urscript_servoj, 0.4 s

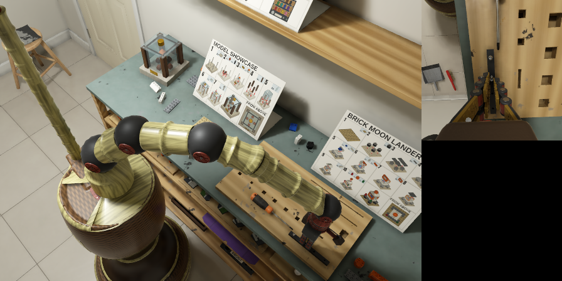R joints 54 44 23 56 0 56 -152, 472 -609 65, 0 -1 -100, 99 15 0, 8. Torso joints 216. Base. Camera -65 -753 1298, 35 47 -81, 79 -61 -1
servoj([0.9435, 0.7626, 0.4055, 0.9800, -0.0035, 0.9841, -2.6594])
rq_move(240)
set_torso([0.216])
set_base([0.000, 0.000, 0.0000])

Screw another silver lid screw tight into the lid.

servoj([0.8929, 0.6357, 0.4371, 1.0860, -0.0029, 0.9748, -2.6794])
rq_move(255)
